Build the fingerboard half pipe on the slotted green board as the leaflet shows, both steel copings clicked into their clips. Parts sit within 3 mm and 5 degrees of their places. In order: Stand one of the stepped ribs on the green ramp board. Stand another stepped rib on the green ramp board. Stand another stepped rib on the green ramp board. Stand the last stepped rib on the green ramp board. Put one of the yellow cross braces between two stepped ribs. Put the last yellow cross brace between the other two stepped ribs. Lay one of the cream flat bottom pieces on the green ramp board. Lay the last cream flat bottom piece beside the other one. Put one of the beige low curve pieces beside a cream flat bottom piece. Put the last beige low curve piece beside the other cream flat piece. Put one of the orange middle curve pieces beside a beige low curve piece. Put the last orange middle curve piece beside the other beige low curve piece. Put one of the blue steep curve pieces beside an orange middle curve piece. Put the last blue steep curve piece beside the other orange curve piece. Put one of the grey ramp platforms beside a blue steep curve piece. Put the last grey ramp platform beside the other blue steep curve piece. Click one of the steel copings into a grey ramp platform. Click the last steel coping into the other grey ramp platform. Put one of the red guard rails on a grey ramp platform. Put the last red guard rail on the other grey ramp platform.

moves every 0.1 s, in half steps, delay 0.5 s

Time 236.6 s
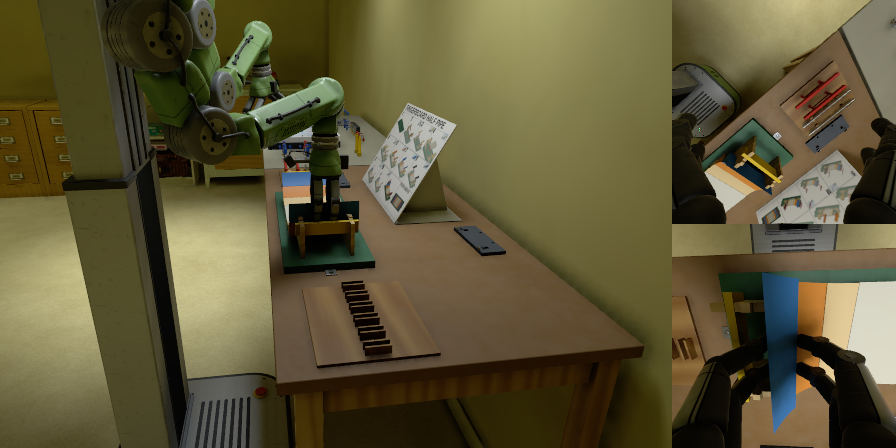C522 R493594510498600494484506599022t519482647i518520647m482520646r482482646e441537458 L446563629506598517552483584126t519596631i518404632m482404633r482596633e424530550

hold
R500500500500500500500
hold
hold
hold
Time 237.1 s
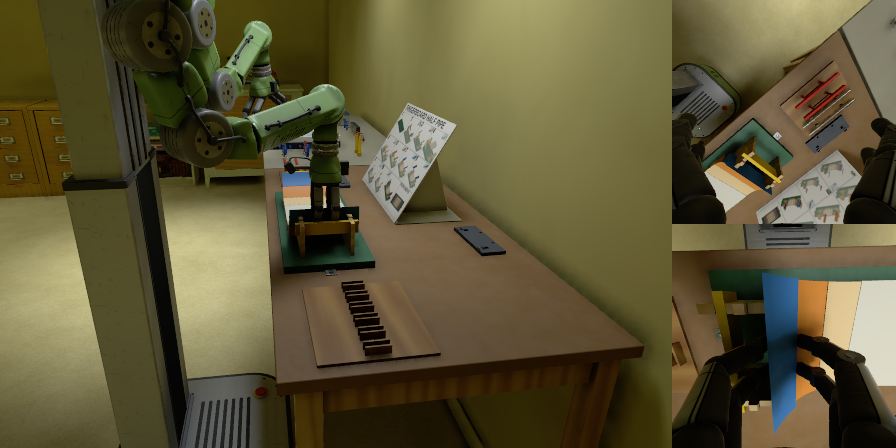C522 R493597511498600499484501599022t519482647i518520647m482520646r482482646e440538457 L446563629506598517552483584126t519596631i518404632m482404633r482596633e424530550

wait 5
R499500499t500506498i500490497m500492498r500508498
R498502496t500499500i500499500m500499500r500501500
Ri500501500m500501500r500499500
Rt500499500i500502500m500502500r500499500
R499502499t500498500i500502500m500502500r500498500
Rt500497500i500502500m500502500r500498500
Ri500503500m500503500r500497500
hold
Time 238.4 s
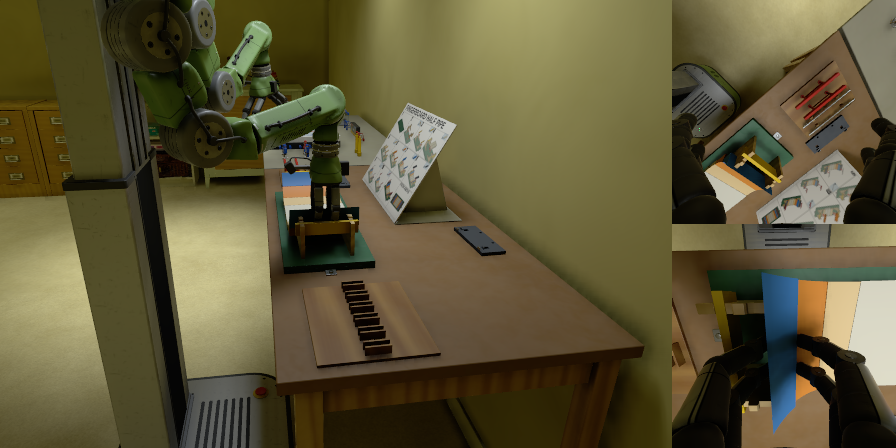C522 R493597511498600499484500599023t519481647i518521647m482520646r482481647e439538457 L446563629506598517552483584126t519596631i518404632m482404633r482596633e424530550

Rt500498500i500501500
Rm500499500
R499496499i500499500m500498500
R499492499
R498484496
